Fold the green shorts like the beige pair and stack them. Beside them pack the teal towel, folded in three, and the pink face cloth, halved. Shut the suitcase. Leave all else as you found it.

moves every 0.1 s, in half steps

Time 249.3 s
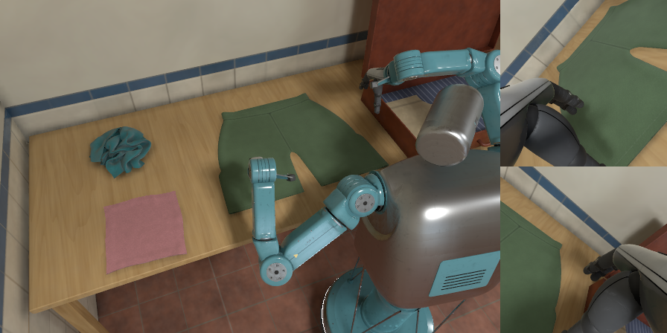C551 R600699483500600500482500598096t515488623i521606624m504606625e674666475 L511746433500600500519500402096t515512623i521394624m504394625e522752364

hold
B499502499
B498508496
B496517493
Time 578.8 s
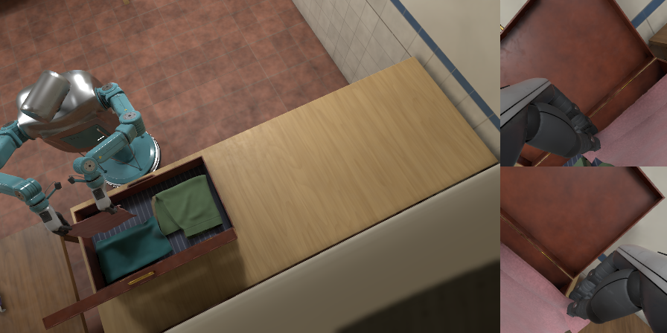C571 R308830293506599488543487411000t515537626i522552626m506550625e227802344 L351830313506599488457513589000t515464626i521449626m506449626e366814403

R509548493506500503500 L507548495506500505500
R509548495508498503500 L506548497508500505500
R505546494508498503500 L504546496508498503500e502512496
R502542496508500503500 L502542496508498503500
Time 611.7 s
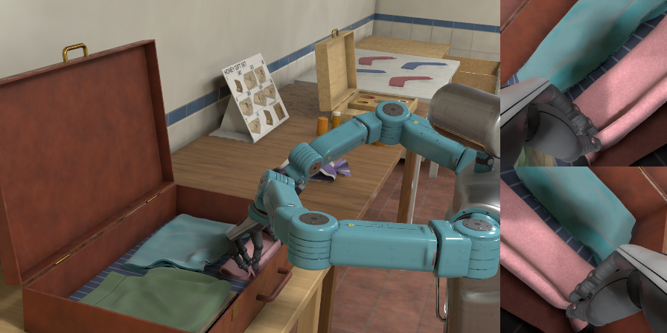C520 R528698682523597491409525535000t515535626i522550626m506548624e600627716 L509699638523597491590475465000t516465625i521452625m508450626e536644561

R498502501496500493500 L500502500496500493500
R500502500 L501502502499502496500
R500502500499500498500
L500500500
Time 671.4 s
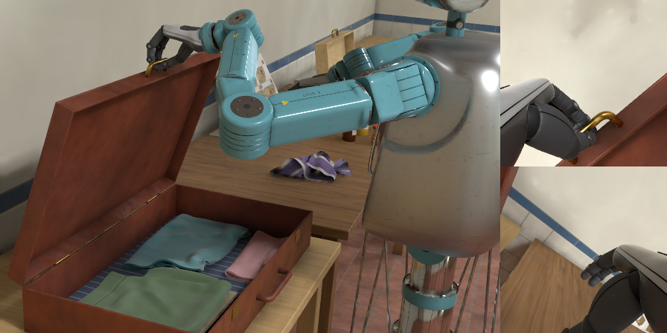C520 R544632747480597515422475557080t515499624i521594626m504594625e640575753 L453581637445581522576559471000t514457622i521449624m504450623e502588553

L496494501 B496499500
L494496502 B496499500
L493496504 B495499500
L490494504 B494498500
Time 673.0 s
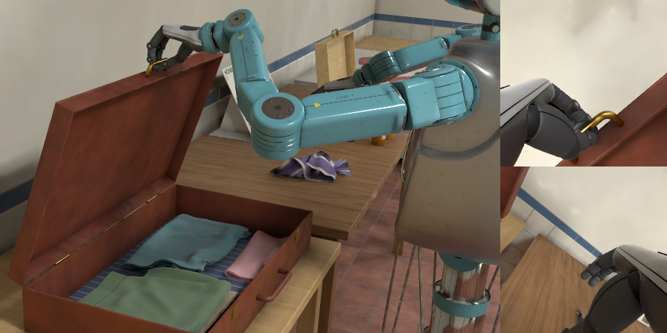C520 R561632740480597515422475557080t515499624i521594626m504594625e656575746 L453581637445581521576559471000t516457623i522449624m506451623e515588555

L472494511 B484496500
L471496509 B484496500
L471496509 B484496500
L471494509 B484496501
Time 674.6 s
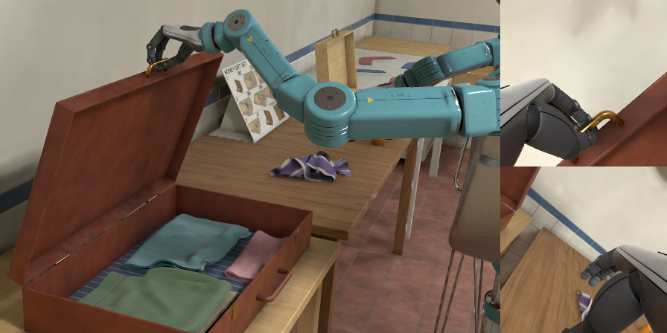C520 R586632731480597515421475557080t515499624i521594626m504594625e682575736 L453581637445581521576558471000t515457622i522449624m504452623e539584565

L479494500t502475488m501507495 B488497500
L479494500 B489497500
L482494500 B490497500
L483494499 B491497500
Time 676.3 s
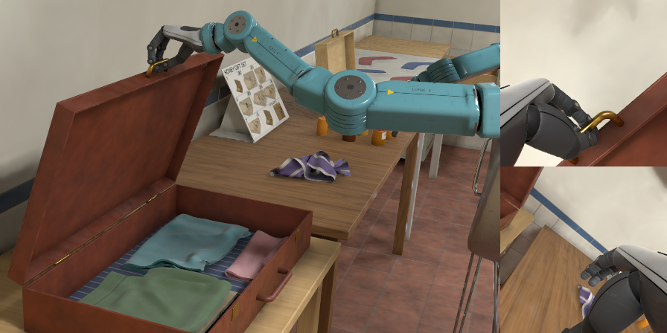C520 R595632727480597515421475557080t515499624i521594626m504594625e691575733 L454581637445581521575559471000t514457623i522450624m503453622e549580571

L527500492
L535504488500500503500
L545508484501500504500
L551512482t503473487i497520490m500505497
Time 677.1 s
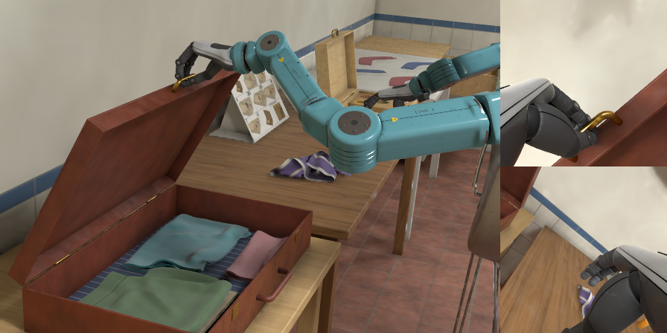C520 R595632727480597515421475557080t515499624i521594626m504594625e691575733 L469588631442578523573562472000t515457623i521449625m505452623e550593553

L551522482501500504500
L551524482e511516455
L549524483500500503500
L548526485500502503500
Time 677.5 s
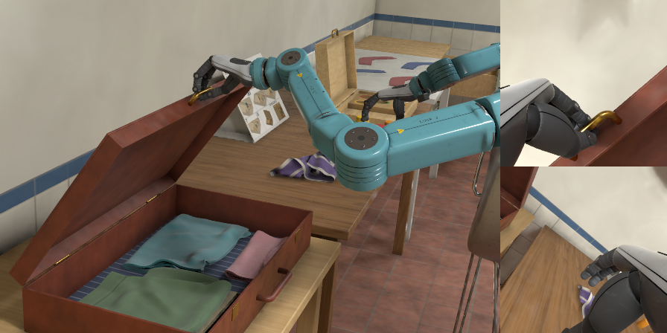C520 R595632727480597515421475557080t515499624i521594626m504594625e691575733 L478593627440576523571565473000t515457623i521450625m505452623e553597544

L548528485500502503500
L548528485500500503500
L545530484503500503500
L545532484503500503500
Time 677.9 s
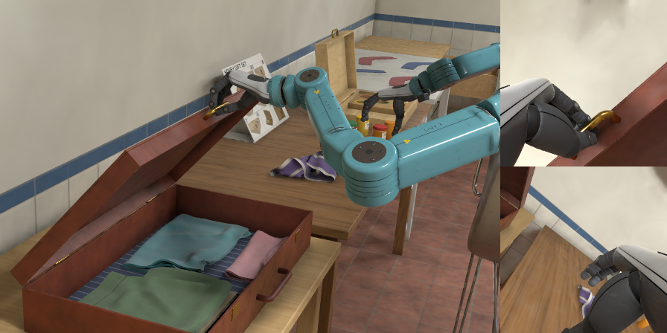C520 R595632727480597515421475557080t515499624i521594626m504594625e691575733 L487600624438574524569567473000t515457623i521450625m505452623e556601537

L545534484500500503500
L543534486500500503500
L542536487500500503500
L542538487500500503500e516506473
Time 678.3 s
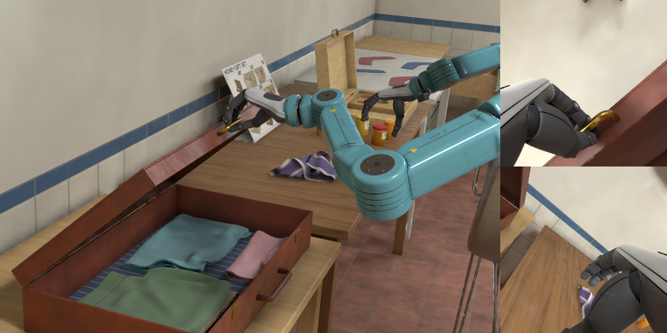C520 R595632727480597515421475557080t515499624i521594626m504594625e691575733 L496609621435572525567569474000t515457623i521450625m505452623e560605531

L542538487500500503500
L539540487500500503500
L539542487500502503500
L538542488501502504500
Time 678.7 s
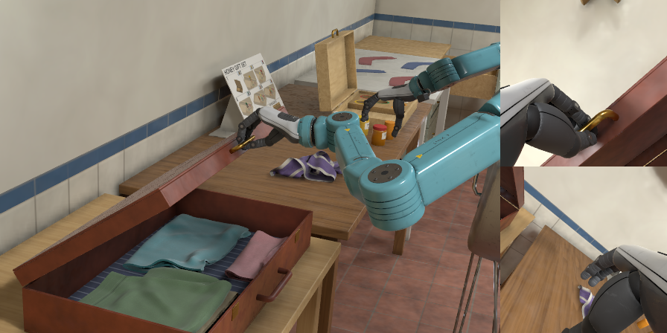C520 R595632727480597515421475557080t515499624i521594626m504594625e691575733 L503617618434571526566571475000t515457623i521450625m505453623e563607526

L536544490
L536546490500500503500
L536546490500500503500
L533548489500500503500i497522489
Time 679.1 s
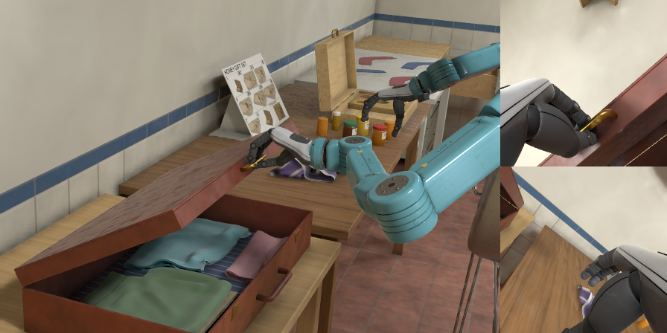C520 R595632727480597515421475557080t515499624i521594626m504594625e691575733 L510627615432568527564573476000t515457623i521450625m505453623e567610523

L532548491500500503500
L532550491500500503500e513516494
L530552492500500503500
L527552492500500503500
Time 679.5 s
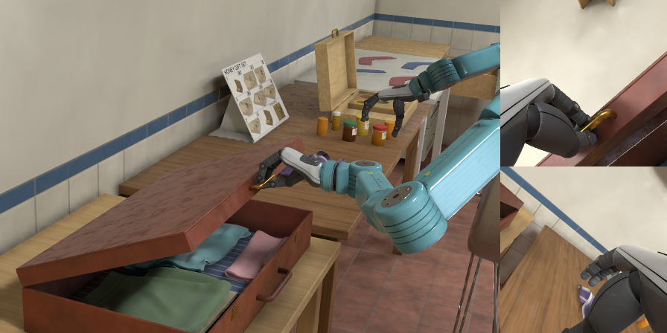C520 R595632727480597515421475557080t515499624i521594626m504594625e691576733 L515638613430566527562575477000t514457623i522450625m505453623e571614522

L527554492500500503500
L526556493500500503500
L524556494500500503500
L523556493500500503500t504473486i497522488
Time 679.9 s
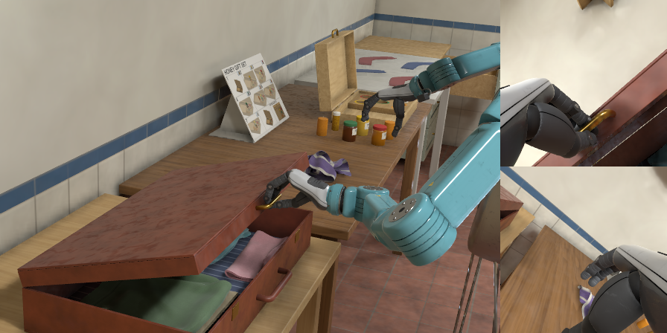C520 R595632727480597515421475557080t515499624i521594626m504594625e691575733 L519648612428564528560577478000t514457623i522450625m505453623e575619521

L522558494500500503500
L520558496498500504500e515520508
L519558497
L516558497500500503500
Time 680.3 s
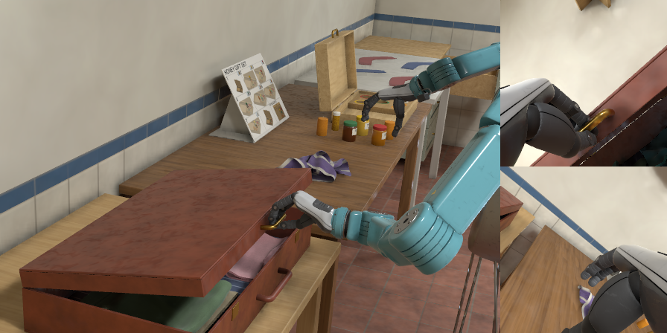C520 R595632727480597515421475557080t515499624i521594626m504594625e691575733 L522659611426561529558579478000t514457623i521451625m505453622e578624523

L516556497500500503500
L513554497
L511548498498502501500
L510544499
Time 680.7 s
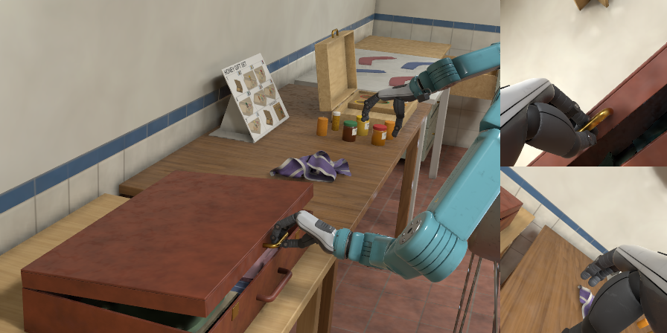C520 R595632727480597515421475557080t515499624i521594626m504594625e691575733 L523670610425560530556580479000t514457623i521451625m505453622e582628526

L510540499498500501500
L508536501498500501500
L507530499498500501500
L507526499
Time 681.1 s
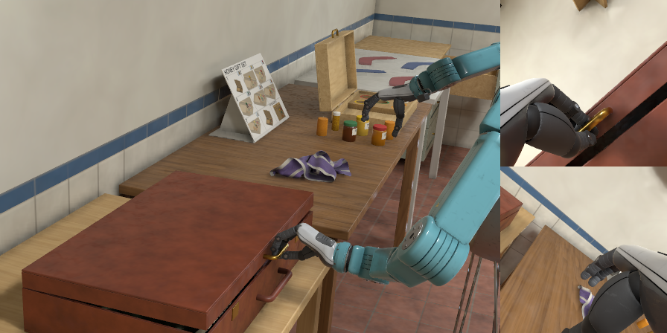C520 R595632727480597515421475557080t515499624i521594626m504594625e691575733 L524676610424558530554581480000t514457623i521451625m505453622e584631528

L506522500t505474487
L506518500
L506514500498500501500
L506512500
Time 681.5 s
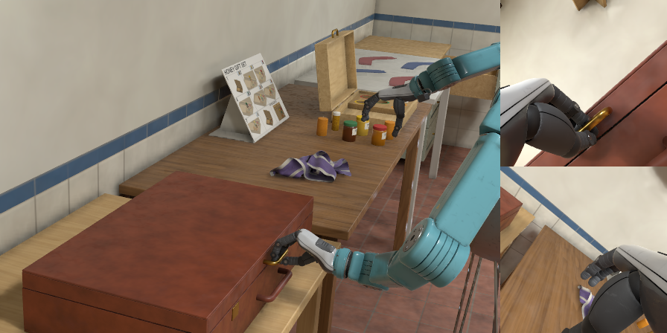C520 R595632727480597515421475557080t515499624i521594626m504594625e691575733 L524679610424558530554582480000t514457623i521451625m505453622e585633530

hold
L506508500t505471485i498521489
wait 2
L503504500t502485494i499511495m500503499
L503502500t500501500i500501500m500501500
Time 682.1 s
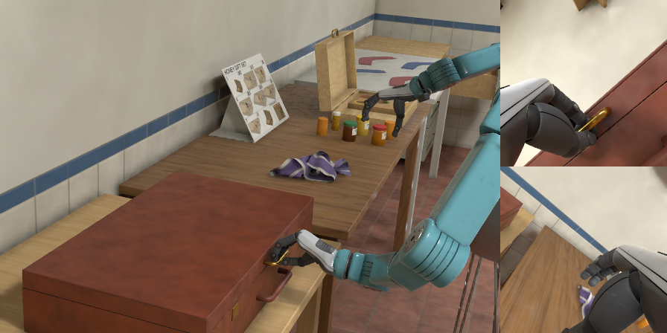C520 R595632727480597515421475557080t515499624i521594626m504594625e691575733 L524679610424557530554582480000t514457623i521449625m505453623e585633530

L503500500t500501500i501500500m500499500
Lt500501500i500499500m500498500
L504502499t500501500i500499499m500497500
L506500498t500502500i500498499m500497500
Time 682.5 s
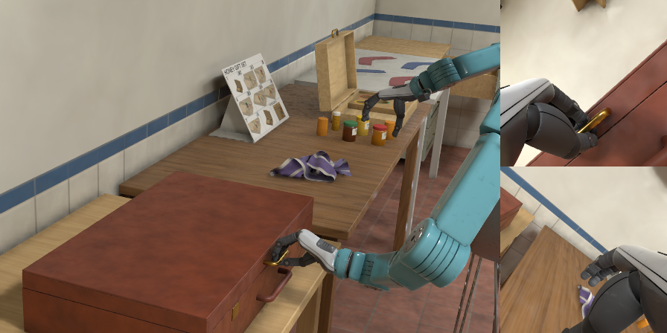C520 R595632727480597515421475557080t515499624i521594626m504594625e691575733 L525679610424558530554582479000t515459624i521447625m505451623e585633530

L505498496t500509500i500487500m500491500
L505498496t500515500i500484500m500485501
Lm500486501
Lt500508501i500494500m500489502
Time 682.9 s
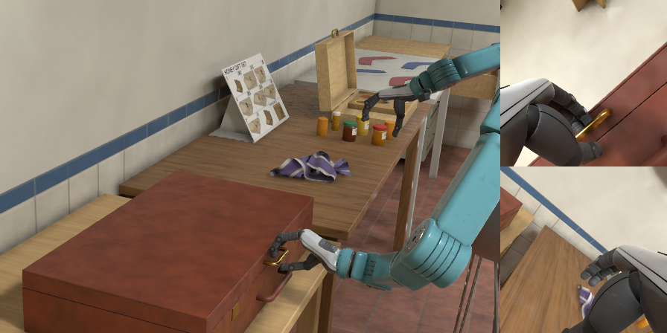C520 R595632727480597515421475557080t515499624i521594626m504594625e691575733 L526679609424558530554582479022t515472624i521433625m505437624e585633529

Li500499500
hold
L500498500t500502500i500499500m499498500
L506494498t500507499i500493500m499493500
L513490494t500513499i500487500m500487500
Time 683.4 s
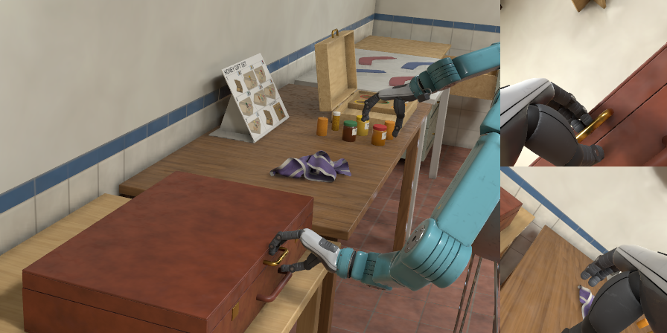C520 R595632727480597515421475557080t515499624i521594626m504594625e691575733 L526678609424558529554582479032t515477624i521429625m504429625e585632529

L522484491t501516500i500484500m500484500e497490484
L528480489t501518500i500483500m500483500
L533474487t500514500i500486500m500486500
L542470484t500509500i500492500
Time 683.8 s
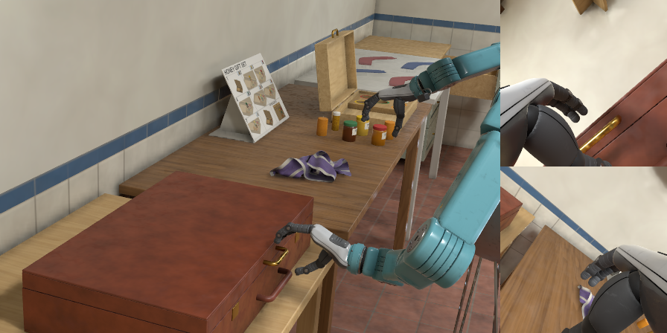C520 R595632727480597515421475557080t515499624i521594626m504594625e691575733 L532674607424558529554581479073t515497624i521409625m504409625e585630524

L544466483
L544466483m500499500
L542468484
L542468484
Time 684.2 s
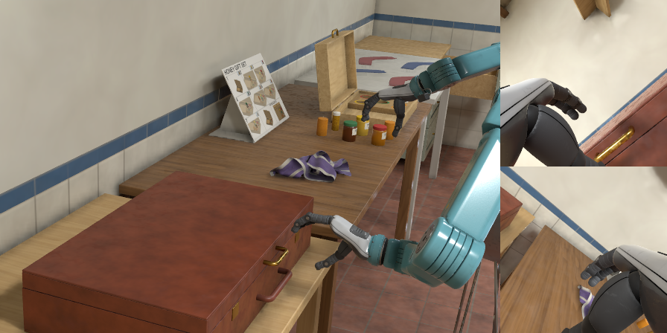C520 R595632727480597515421475557080t515499624i521594626m504594625e691575733 L541667603424558530554581479080t515501624i521406625m504406625e587627518

L542468484
L542468484
L538472485
L532476488
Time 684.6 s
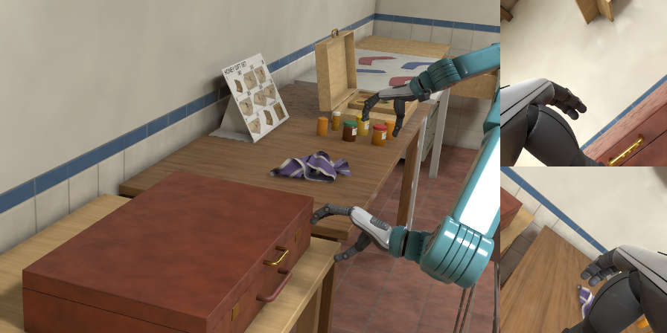C520 R595632727480597515421475557080t515499624i521594626m504594625e691575733 L550660600424558530554582479080t515501624i521406625m504406625e589624514

L523482490e499490493
L516486494
hold
hold
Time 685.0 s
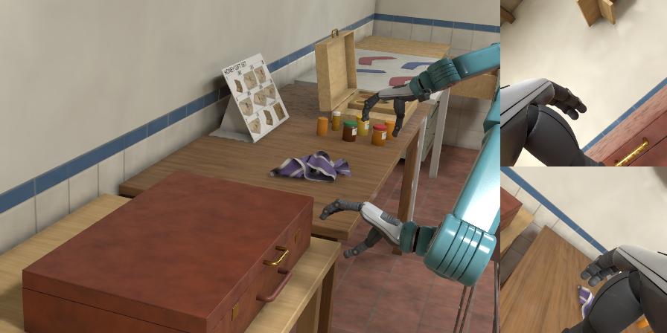C520 R595632727480597515421475557080t515499624i521594626m504594625e691575733 L554657598424558529554582479080t515501624i521406625m504406625e589623512

L500500500
hold
hold
hold
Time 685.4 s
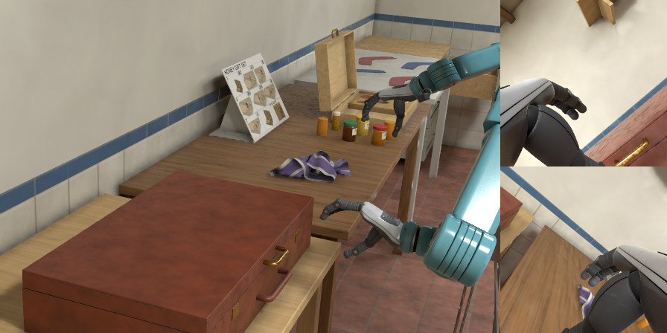C520 R595632727480597515421475557080t515499624i521594626m504594625e691575733 L554657598424558529554582479080t515501624i521406625m504406625e589623512

hold
hold
hold
hold
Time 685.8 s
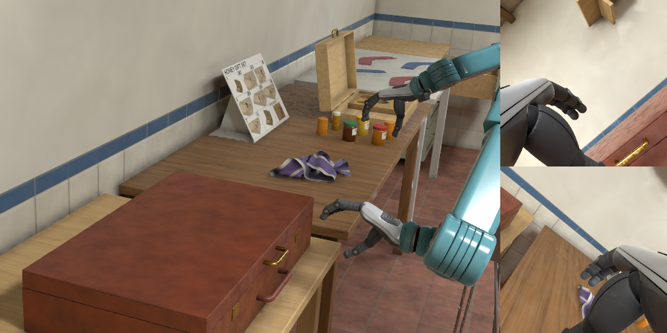C520 R595632727480597515421475557080t515499624i521594626m504594625e691575733 L554657598424558529554582479080t515501624i521406625m504406625e589623512

done
